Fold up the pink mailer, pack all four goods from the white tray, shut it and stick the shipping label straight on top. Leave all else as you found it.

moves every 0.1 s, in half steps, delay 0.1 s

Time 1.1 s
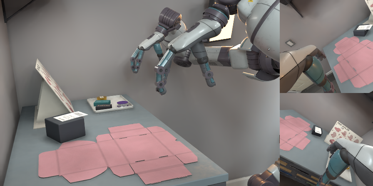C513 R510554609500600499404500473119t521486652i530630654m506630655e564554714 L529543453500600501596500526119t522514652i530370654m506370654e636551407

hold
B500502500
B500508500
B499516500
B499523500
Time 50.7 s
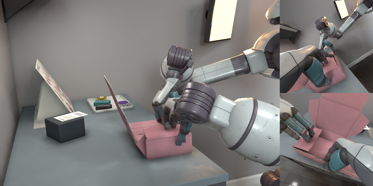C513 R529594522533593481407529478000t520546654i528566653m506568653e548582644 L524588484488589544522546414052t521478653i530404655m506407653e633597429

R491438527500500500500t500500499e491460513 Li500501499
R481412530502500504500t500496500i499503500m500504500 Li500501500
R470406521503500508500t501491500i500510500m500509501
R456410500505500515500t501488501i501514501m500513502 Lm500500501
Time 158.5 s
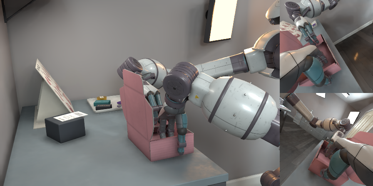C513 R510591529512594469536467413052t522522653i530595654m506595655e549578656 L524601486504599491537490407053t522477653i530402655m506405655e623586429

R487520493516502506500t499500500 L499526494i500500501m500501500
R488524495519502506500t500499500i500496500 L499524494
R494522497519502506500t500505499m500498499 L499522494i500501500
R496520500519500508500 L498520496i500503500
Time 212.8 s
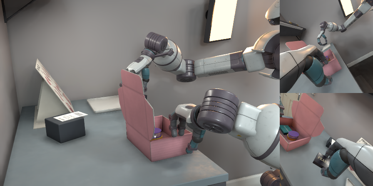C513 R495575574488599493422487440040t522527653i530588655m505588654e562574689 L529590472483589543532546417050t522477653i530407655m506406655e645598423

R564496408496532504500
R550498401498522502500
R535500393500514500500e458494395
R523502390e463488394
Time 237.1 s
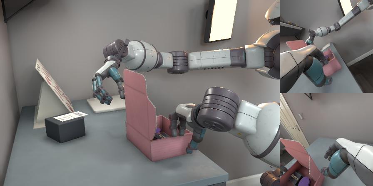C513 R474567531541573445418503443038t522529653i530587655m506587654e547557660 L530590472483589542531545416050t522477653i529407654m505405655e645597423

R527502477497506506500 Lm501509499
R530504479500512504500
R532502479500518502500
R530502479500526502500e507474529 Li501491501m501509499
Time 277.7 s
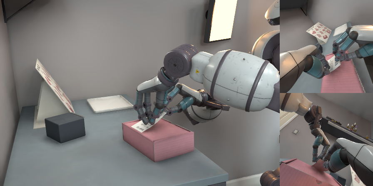C513 R517578512422547458456412484000t521550653i530565655m506567654e569622646 L504581499489599511574515434000t521449653i530434655m506437654e625562422

L485532533
L485530525
L493520513t501493498i499505499m500501500
Lt502488496i499508497m500503498
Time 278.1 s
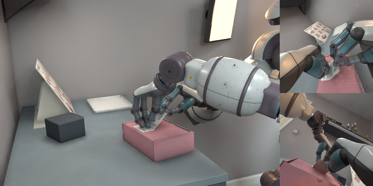C513 R517578512422547458456412484000t521549653i530565655m506567654e569622646 L501586505488599511574516434000t520449653i530435654m506437654e620564425

L500514504
Lt503489497m501504499
Lm501502500
hold
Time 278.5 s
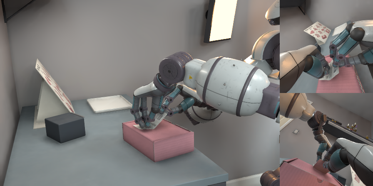C513 R517578512422547458456412484000t521549653i530565655m506567654e569622646 L501586505488599511574516434000t520448653i530435654m506438654e620565425

R498500502 Lt502494498i500505499m500500499
R496500502 Li500504499
hold
Lt502493498i500505498
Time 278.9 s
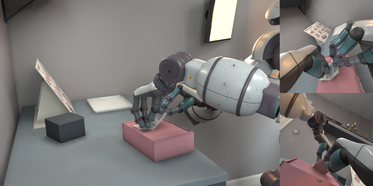C513 R517578512422547458456412484000t521549653i530565655m506567654e569622646 L501586505488599511574516434000t520448653i530435655m506437654e620565425

Lt502492497i500506497m500502499
Lt502491497
Rt501504499i500496499m500498499
Rt499500500i500499500m500499500 Lt502489496i499508497m500503499
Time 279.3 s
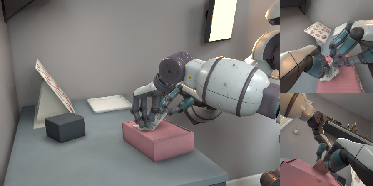C513 R517578512422547458456412484000t521549653i530565655m506567654e569622646 L501586505488599511574516434000t520447653i530435654m506437654e620565425

Rt500499500i500501500m500501500
Rt500499500
Rt500499500i500501500m500501500 Lt503490497
Rt500499500i500502500m500502500
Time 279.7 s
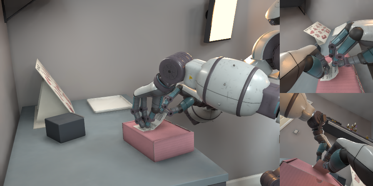C513 R517578512422547458456412484000t521548653i530566655m506569654e569622646 L502586506488599511574516434000t520447652i529434654m506437654e620565425

Rt500495500i500506500m500505500
Rt500489500i500512500m500509500
Rt500485500i500512500m500511501 Lt503491497
Rt500486499m500507500 Li500508498m500502499
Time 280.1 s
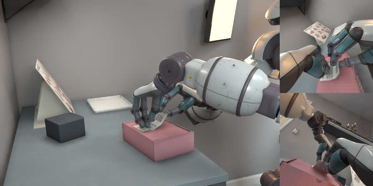C513 R517578512422547458456412484013t521541653i530574655m506575654e569622646 L502586506488599511574516434000t520447652i529434654m506437654e620565425

Rt500490499m500503500
Rt501494499 Lt503492497i500507497
R498502500505500494500 Lt502494499i500506498m501501500
R496502500510500485500t501500501 Lt502494498m501501499
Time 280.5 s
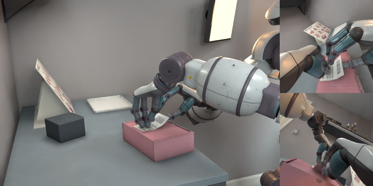C513 R517578512422547458455412484031t521529652i530580655m506580654e569622646 L502586506488599511574516434000t520447652i530435655m505437654e620565425

R494500499514498479500t501502501 Lt502492497i500506498m500502499
R492502499514498477500t501504501e473464493 Lt502497498i500504498m500501499
R492502499514498477500t500504501e473462491 Lt502494498i500505498e504496496
R492504497514498477500t500504500e475464489 Lt502491497i500507497m500503499
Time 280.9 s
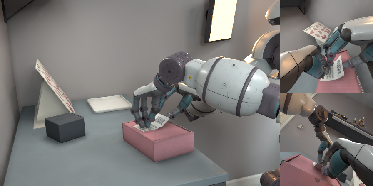C513 R516579512431562463443421475029t522531653i530580655m506580654e565617645 L502586506488599511574516434000t520447652i530435655m506437654e620565425

R498502500512498483500t499504500e483474490
R504500502507498491500
R510498505t499503500 Li499506498
R513496507t499503500 Lt501492497
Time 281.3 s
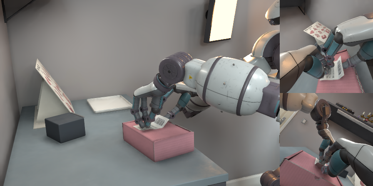C513 R516580512437571467437429469026t522533654i530580655m506580654e561612643 L502586506489599511574516434000t520446652i531435654m505437654e620564425

R515496508t499503499
R515496508t499503499 Lt500493497i500506498
R511496507t499503499 Lt500494497
Rt499503499 Li500506498m501502499
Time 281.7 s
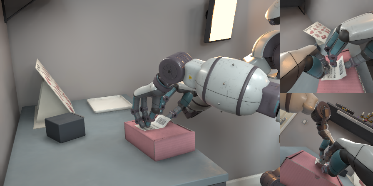C513 R519580514438571467436429469025t522535654i530580655m506580654e562612644 L502586506489599511574516434000t521446652i531434655m505437654e620564425

Li499505498
Rt501500500 Lt500495497
R498502498t500499500
hold
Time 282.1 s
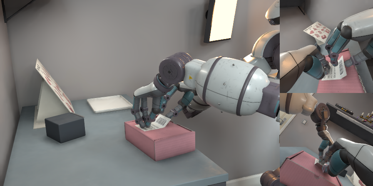C513 R520580514438571467436429469023t521537653i530580655m506580654e562612644 L502586506489599511574516434000t521446651i532434655m506438654e620564425

Rt500499500 Lt500494498
R498502498 Lt500493498i499505498
Li499506498
Lt501492498
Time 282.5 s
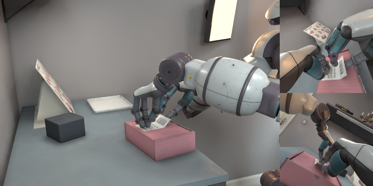C513 R520579514438571467436429469024t521536653i530580655m506580654e562612644 L502586506489599511574516434000t521446651i532435655m506438654e620564425

hold
L498510496i498507497
R500502498 Lt501492498i498508497
R504502500
R508502503
R510502505 Lt502491498i499509497
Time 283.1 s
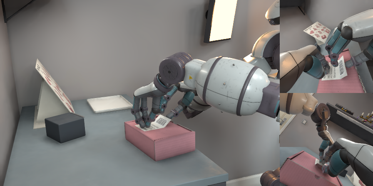C513 R520580514438571467436429469024t521536653i530580655m506580654e562613644 L502586506489599511574516434000t521445651i531434655m506437654e620564425

R510500505
R506500505 Lt501492498i499509497
Lt501496498i499507497m500502499
Lt500498498i500506498m500501499
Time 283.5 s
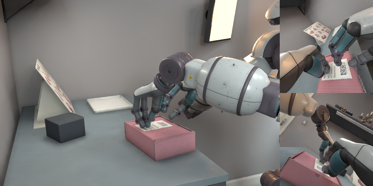C513 R523579515438571467436429469024t521536653i530580655m506580654e563613645 L502586506489599511574516434000t521444652i531433655m506437654e620564425

hold
Lt501494497i500508497m500503499
Li499507497
R508500503 Lt500494497i499506497
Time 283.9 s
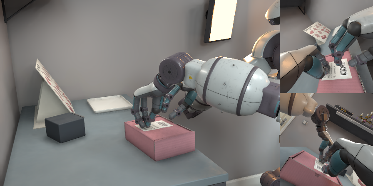C513 R523579515438571467436429469024t521536653i530580655m506580654e563613645 L502586506489599511574516434000t521445651i531434655m506437654e620564425

R523498512500502500500e500500504 Li499507498m500502499
R540502522500504500500e503504508 Lt501493498
R554508526502502500500e509510513
R554520524e516518518 Lt501492498i499508497
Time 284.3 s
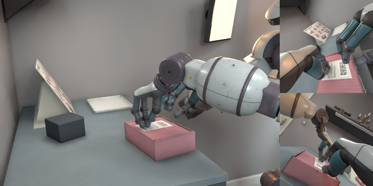C513 R529579519437571467436429470024t521536653i530580655m506580654e563614646 L502586506489599511574516434000t521445651i531434655m506438654e620564425

R544536521504498500500e520522522
R527552513e523528527
R508564505e526530525
R490560495e522524518 Lt502492498i498509497
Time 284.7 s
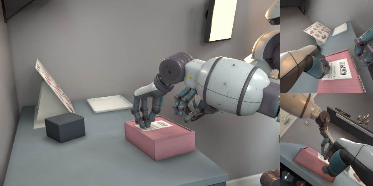C513 R538588523437571468437429468024t521536653i530580655m506580654e567618650 L502586506489599511574516434000t521445651i531434655m506437654e620564425

R477546488e513514509
R477526488e504504502
Lt501493498i499509497
R496502498 Lt501495498i500507497
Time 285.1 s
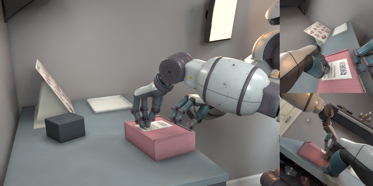C513 R534596521437571468437429468024t521536653i530580655m506580654e570622653 L502586506489599511574516434000t521444652i530433656m505437654e620564425

Lt501496498m500502499
Li500506497
Lt501494497i500507497
L498504498498500502500
Rm499501501 L498496500495502508500
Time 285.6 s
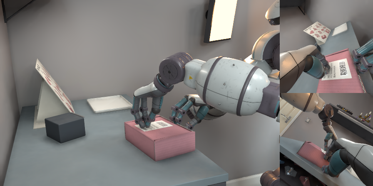C513 R534596521437571468437429468023t521536653i530580655m506580654e570622653 L502586506489599511574516434000t521445651i531433655m505437654e620564425

L494488499495504510500i499508498
L490484497495504508500t501493498
L486490495i498508497m501502499
Rm500501500 L484500494500500502500t502492498
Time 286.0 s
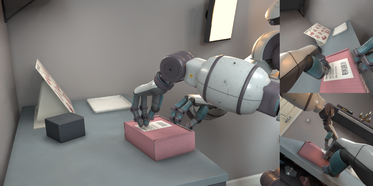C513 R534596521437571468437429468024t521536653i530580655m505580655e570622653 L500584505484598508571517432000t520445651i532434655m505437654e620563425

L487510493
L490518495
L496516498
Rm501501500 Lt501500500i500503499m499500500
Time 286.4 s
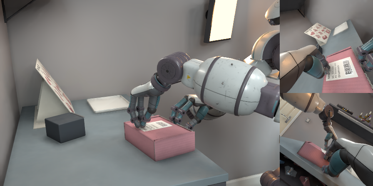C513 R534596521437571468437429468024t521536653i530580655m505580654e570622653 L498586504483598508571518432000t520445652i530434655m506437654e619564426

L500508500t501502500i500502499m500499500
hold
Lt501500500i500504499m500501500
L510508505t501495498i500506498m500502499
Rm499500500 L523510512t501493498i500507498m500503499
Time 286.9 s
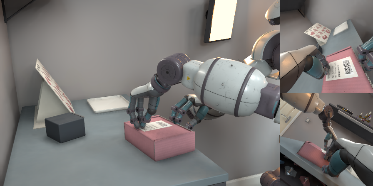C513 R534596521437571468437429468024t521536653i530580655m506581654e570622653 L497586504483598508571518432000t520446651i531433655m506436654e619564426

L534510518
L536512518i499507497
L536512518t502494498
L538514520
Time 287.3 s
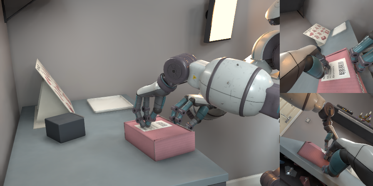C513 R534596521437571468437429468024t521536653i530580655m505580654e570622653 L503586507482598508571518432000t520444651i532434655m505436654e622565424

L538514520t502494498i498508497
L538514520
Rm501500500 L538514520
L538514520t503494498
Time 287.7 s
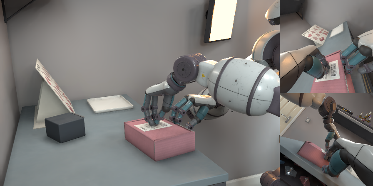C513 R534596521437571468437429468024t521536653i530580655m505580654e570622653 L511586511482598508571519432000t519444651i531434655m505436654e626565422

L536514520t503493499i499509497
L536514520
Rm500500501 L529514515m501504498
Lt503496499i499508497m501503498
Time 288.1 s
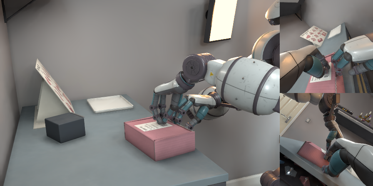C513 R534596521437571468437429468024t521536653i530580655m506580654e570622653 L519587515482598508571519432000t519443651i530433655m505435655e630566420

Lt503499500i499507498m501503499
hold
Rm499500500 Lt503498499i499508497m500504498
Lt503499500i499507497m500503498
Rm499501499 L500514500
Rm500501499 Lt503495498i500510496m500504498
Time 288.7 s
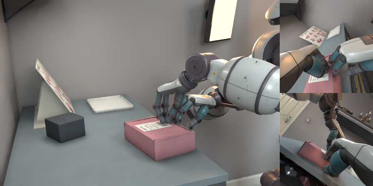C513 R534596521437571468437429468024t521536653i530580655m505580655e570622653 L520587516482598508571518432000t519443651i530432655m506435655e630566420

hold
Li500509497
R505494507t500497501i500503500m500503501 L502502496t502497499i499507498m500502499
R524476525500502498500t500493501i500507500m500508501 L507472489t502512502i500494501m499490501
R528456541502504496500t500490500i500510499m500510500 L517444474t501528503i501476501m500474502
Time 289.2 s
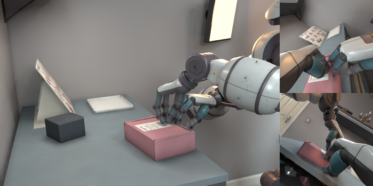C513 R535595522437571468437430468027t521535653i530581655m505582654e570622653 L521586515483598508571518432000t520444651i531433655m505435654e630566420

R506438555503508492500t500489500i500511500m500511500e478466514 L533432455t502533502i502470500m500469501e536466480
R478426562505510490500t500488500i500511500m500510500e468450517 L544442440t500531500i500479499m501479499e555468471
R463424565505512488500t500491500i500509500m500508500e466444515 L550450429t500518499i499487499m501488499e568474469
R461426562505512486500i500505500e467446513 L552460429e571480471
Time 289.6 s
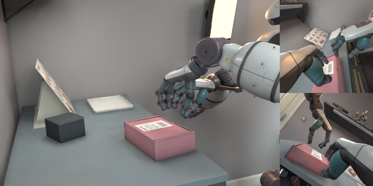C513 R535581534439575473431434470053t521522654i530594655m505595655e567616656 L528573505482598508571518432052t521478653i532406655m505406655e638560416

R462426560505512488500e469444511 L551460431e571480475
R466432557505512490500e473448509 L549464437e564482480
R471444547505510492500 L540470448t501499501i499500500e552486485
R479462532503506494500 L526480462e537490490
